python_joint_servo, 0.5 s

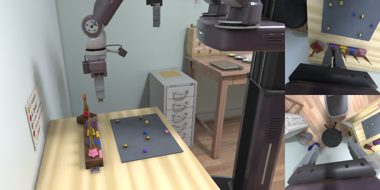R joints -11 7 6 134 0 33 11, 322 -138 330, 0 0 -100, 0 100 0, 94. L joints 9 34 55 52 0 39 11, 498 254 138, -1 -1 -100, -33 94 0, 12. Torso joints 834. Base. Camera 285 980 431, 9 -92 -37, -100 -9 -2
right.servo_j([-0.191, 0.118, 0.105, 2.340, 0.000, 0.578, 0.191])
right.gripper.move(0.094)
left.servo_j([0.150, 0.602, 0.963, 0.912, 0.006, 0.672, 0.187])
left.gripper.move(0.012)
torso.move(0.834)
base.move(0.000, 0.000, 0.000)

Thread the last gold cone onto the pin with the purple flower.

right.servo_j([-0.191, 0.116, 0.105, 2.342, 0.000, 0.578, 0.191])
left.servo_j([0.185, 0.756, 0.822, 0.776, 0.001, 0.793, 0.156])
left.gripper.move(0.010)
